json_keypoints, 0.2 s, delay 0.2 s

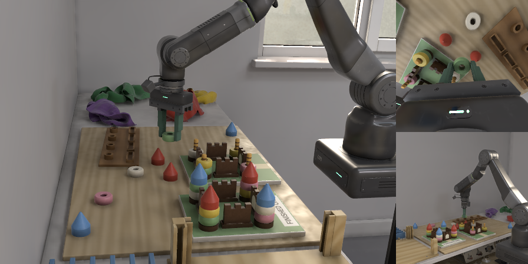R 633 -33 932, 1 1 -100, 71 -70 0, 41. Base. Camera 796 1190 1339, -18 -93 -31, -98 18 4
{"arm": {"points": [632.3, -33.6, 1051.5, 611.4, -11.6, 931.5, 654.7, -54.5, 931.5]}, "base": [0.0, 0.0, 0.000]}

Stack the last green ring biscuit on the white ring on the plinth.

{"arm": {"points": [563.6, -57.5, 1060.3, 542.6, -36.3, 940.3, 584.6, -77.9, 940.2]}}
